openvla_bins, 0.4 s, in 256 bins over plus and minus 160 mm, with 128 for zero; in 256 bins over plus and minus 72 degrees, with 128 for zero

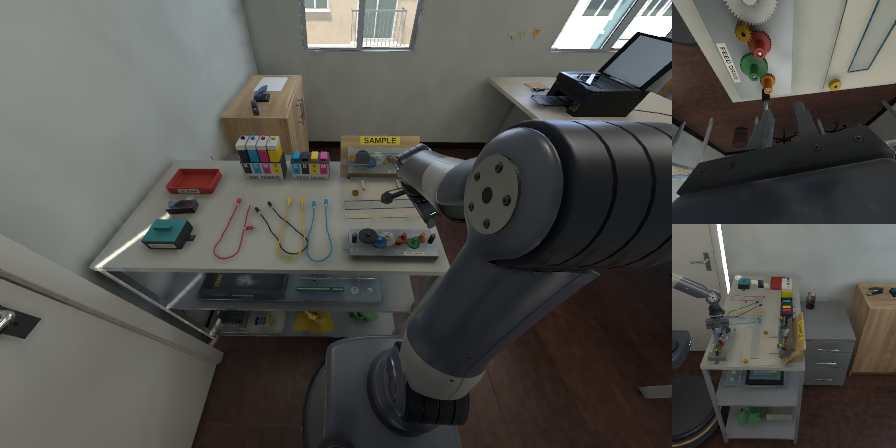R 264 -15 646, 43 50 75, -22 -75 62, 32. Base. Head 0 50. Camera 594, 0 -64 -76

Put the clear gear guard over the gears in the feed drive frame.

83 95 171 125 119 146 102 128 128 128 128 128
